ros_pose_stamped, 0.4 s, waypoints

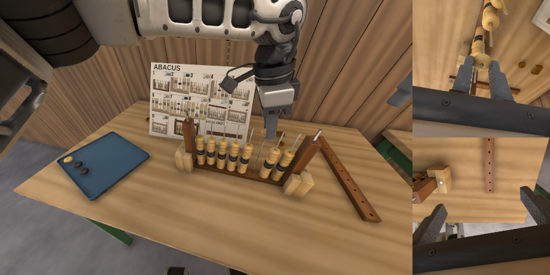R 370 -410 287, 0 0 -100, 0 -100 0, 110. L 392 -147 195, -3 -24 -97, 99 -15 0, 24. Base. Head 1 41. Camera 124 2 400, 76 1 -66, 2 -100 0
right_pose: {position: {x: 0.3700, y: -0.4096, z: 0.2871}, orientation: {x: -1.000, y: 0.000, z: 0.000, w: 0.000}}
right_gripper: {position: 0.1100}
left_pose: {position: {x: 0.3917, y: -0.1468, z: 0.1953}, orientation: {x: 0.752, y: 0.649, z: -0.091, w: 0.079}}
left_gripper: {position: 0.0242}
base: {forward: 0.0000, left: 0.0000, turn_left: 0.000}
head: {pan: 0.020, tilt: 0.714}

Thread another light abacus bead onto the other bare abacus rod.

right_pose: {position: {x: 0.3699, y: -0.4097, z: 0.2869}, orientation: {x: -1.000, y: 0.000, z: 0.000, w: 0.000}}
left_pose: {position: {x: 0.3917, y: -0.1468, z: 0.1833}, orientation: {x: 0.751, y: 0.649, z: -0.091, w: 0.079}}
left_gripper: {position: 0.0168}
base: {forward: 0.0000, left: 0.0001, turn_left: 0.000}
head: {pan: 0.018, tilt: 0.712}
